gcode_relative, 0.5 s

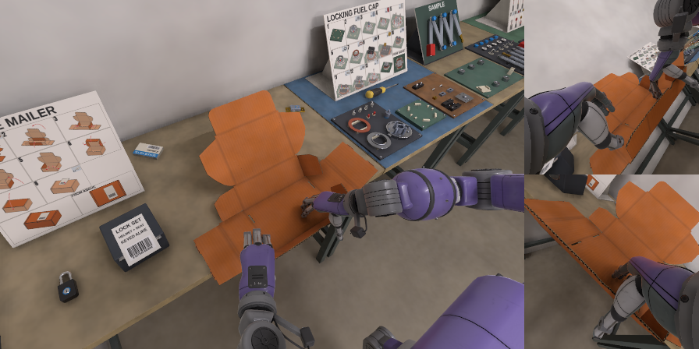R 396 -38 839, -5 -2 -100, 97 23 -6, 96, tips 15 -10 124, 21 104 125, 5 112 124, -13 105 122. L 388 175 924, 49 -31 -82, -68 44 -58, 50, tips 15 -14 124, 21 -79 126, 4 -79 125, -13 -80 122. Base. Camera 183 341 1520, 51 -39 -77, -57 -82 3

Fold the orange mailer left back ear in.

T1 G91 G1 X0.0 Y0.0 Z0.0 A0.0 B0.0 C0.0 S95.5
T1 M100 (middle) -0.8 -7.9 1.1
T2 G91 G1 X-2.5 Y-19.0 Z-44.6 A0.0 B0.0 C0.0 S50.0
